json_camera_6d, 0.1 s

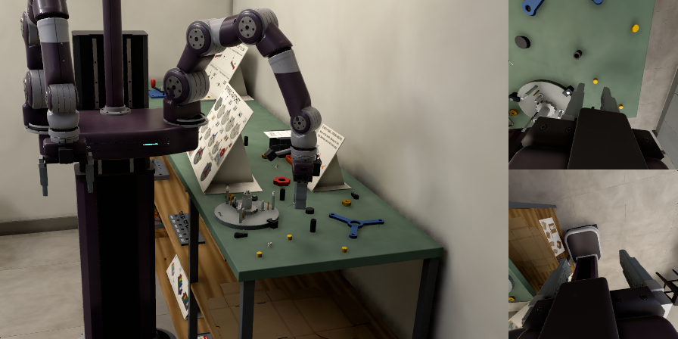R -453 45 1540, -4 94 34, -95 7 -30, 94. L 121 85 1692, -5 94 33, -1 33 -95, 33. Base. Camera 756, 4 -94 -34
{"right": {"position": [-0.453, 0.045, 1.540], "rotation": [0.304, 0.337, -0.891, -0.952, 0.066, -0.299], "gripper": 0.094}, "left": {"position": [0.121, 0.085, 1.692], "rotation": [0.999, 0.048, 0.004, -0.012, 0.326, -0.945], "gripper": 0.033}, "base": [0.000, 0.000, 0.000]}

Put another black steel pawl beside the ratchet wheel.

{"right": {"position": [-0.452, 0.045, 1.540], "rotation": [0.304, 0.337, -0.891, -0.952, 0.066, -0.299], "gripper": 0.094}, "left": {"position": [0.158, 0.076, 1.743], "rotation": [0.921, -0.098, 0.377, 0.387, 0.325, -0.863], "gripper": 0.033}, "base": [0.000, 0.000, 0.000]}
